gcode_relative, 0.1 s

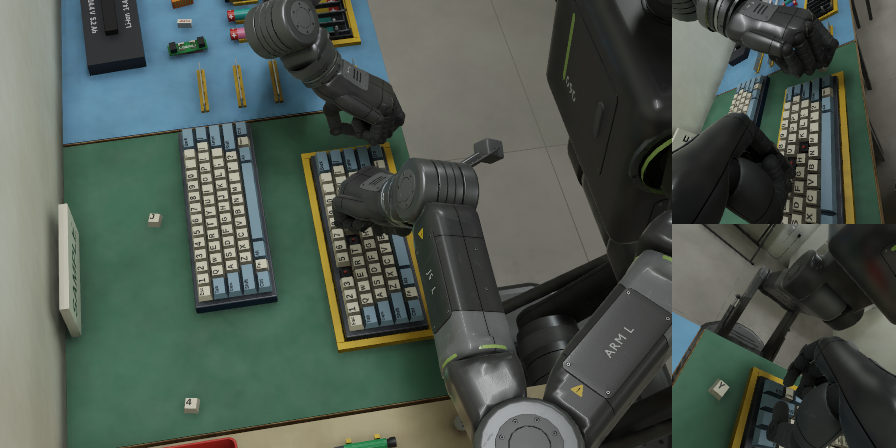R 322 -138 54, 3 11 -99, -97 23 -1, 9, tips 17 30 107, 18 64 108, 6 43 74, -10 40 66, -21 39 59. L 335 30 75, 0 1 -100, -50 87 1, 0, tips 21 -44 80, 17 -47 124, 6 -44 74, -10 -40 66, -23 -39 60. Base. Camera 499 738 1115, -9 -57 -82, -99 17 -1

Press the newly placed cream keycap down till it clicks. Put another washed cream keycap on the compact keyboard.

T1 G91 G1 X-1.0 Y-13.2 Z-6.4 A0.3 B-0.3 C-1.0 S8.8
T2 G91 G1 X-1.4 Y-11.5 Z-0.9 A0.1 B-0.1 C0.0 S0.0
